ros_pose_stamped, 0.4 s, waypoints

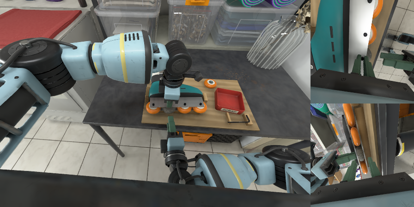R 434 -38 777, 98 11 -14, -14 0 -99, 34. L 510 -32 803, 0 -1 -100, -100 3 0, 9. Base. Camera 214 5 1208, 58 4 -81, 7 -100 0
right_pose: {position: {x: 0.4338, y: -0.0383, z: 0.7772}, orientation: {x: -0.560, y: 0.508, z: -0.433, w: 0.490}}
right_gripper: {position: 0.0341}
left_pose: {position: {x: 0.5098, y: -0.0323, z: 0.8032}, orientation: {x: 0.697, y: -0.717, z: 0.002, w: 0.003}}
left_gripper: {position: 0.0089}
base: {forward: 0.0000, left: 0.0000, turn_left: 0.000}

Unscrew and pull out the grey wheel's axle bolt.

right_pose: {position: {x: 0.4340, y: -0.0384, z: 0.7773}, orientation: {x: -0.560, y: 0.508, z: -0.433, w: 0.490}}
left_pose: {position: {x: 0.5098, y: -0.0322, z: 0.8021}, orientation: {x: 0.708, y: -0.706, z: 0.002, w: 0.003}}
left_gripper: {position: 0.0189}
base: {forward: -0.0001, left: -0.0002, turn_left: 0.000}
